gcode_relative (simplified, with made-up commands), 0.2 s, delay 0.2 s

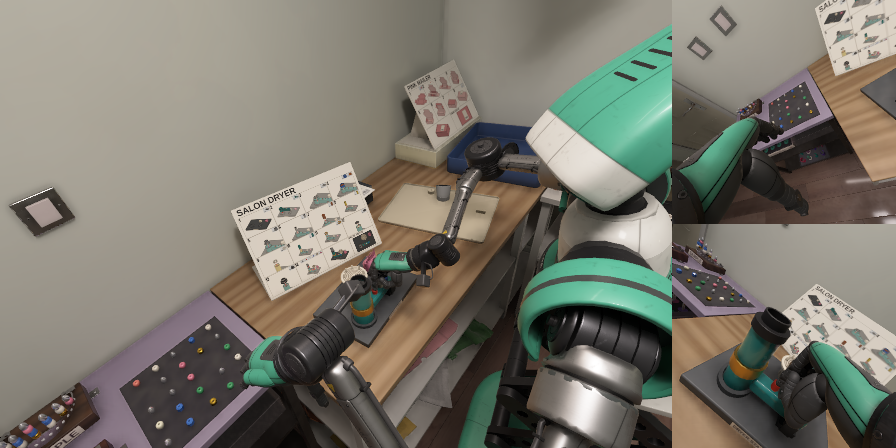R 499 36 82, 33 14 -93, 93 11 34, 0, tips 21 44 80, 17 51 126, 6 43 74, -10 40 66, -22 38 60. L 443 429 278, 0 0 -100, -100 0 0, 96, tips 15 12 123, 21 -106 124, 4 -106 125, -13 -107 122, -28 -104 102. Base. Camera 164 602 799, 49 -64 -59, -84 -52 -15

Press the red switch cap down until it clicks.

T1 G91 G1 X-0.5 Y0.4 Z2.0
T1 M100 (index) 0.4 -2.6 -0.8
